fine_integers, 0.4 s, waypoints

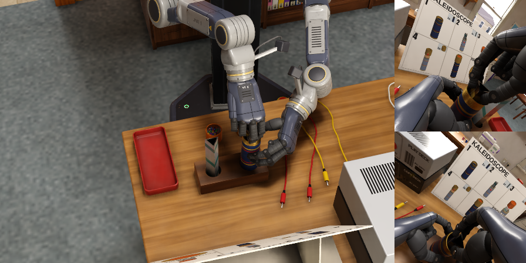R 578 -13 164, 0 0 -100, 98 17 0, 15, tips 15 30 125, 24 60 126, 7 61 126, -10 40 66, -22 39 60. L 580 -13 97, 17 -91 -37, -98 -18 0, 36, tips 15 -21 124, 25 -70 125, 6 -72 125, -10 -43 56, -22 -42 51. Base. Camera 1470 -126 1311, -62 -1 -79, 4 100 -4
57849,-1329,16375,20192,24058,-88,1524,1503,3023,12465,2449,6007,12608,684,6087,12615,-1025,4016,6580,-2163,3945,5953,57998,-1296,9702,16436,-13671,11087,3552,1544,-2056,12429,2467,-7022,12532,613,-7195,12514,-1043,-4312,5563,-2194,-4162,5068,0,0,0

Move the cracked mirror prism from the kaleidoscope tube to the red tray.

57829,-1319,16354,20193,24065,-98,30,1589,4188,12090,2297,5323,12311,593,5444,12287,-1025,4016,6280,-2063,3945,5653,58025,-1258,9697,16437,-13656,11087,2059,1848,-5581,11222,2249,-5362,12046,516,-5369,11826,-1020,-4259,5569,-2152,-4158,5065,-1,2,1
